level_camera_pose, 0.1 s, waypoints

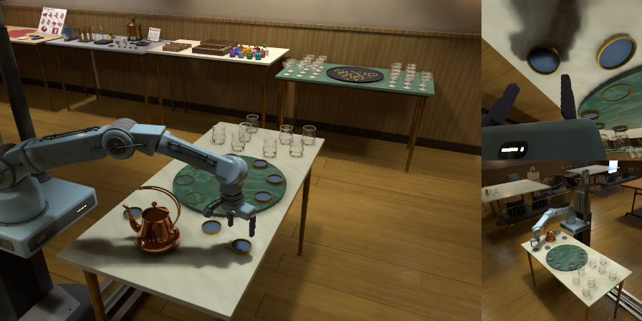R -25 745 975, 1 100 0, -79 0 61, 72. Base. Camera 827, 0 47 88, 100 0 0
R494686494501600500421500561072 B500500500

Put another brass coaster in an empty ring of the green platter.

R494695494500600499421500562072
